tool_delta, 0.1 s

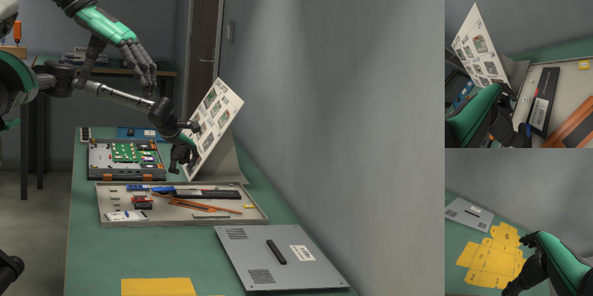R -167 214 1086, 0 100 0, 100 0 -7, 96, tips 15 -12 123, 21 106 124, 4 106 125, -13 107 122, -28 104 102. L -66 590 1778, 0 100 0, -52 0 -85, 31, tips 15 -15 108, 16 -80 109, 6 -43 73, -10 -40 63, -22 -40 57. Base. Camera 658, 2 27 96, 100 -8 0

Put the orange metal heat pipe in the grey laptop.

R500500500500500500500 L547533507500500488501t500501500i500500500m500500500r500500502l500500501 B500500500
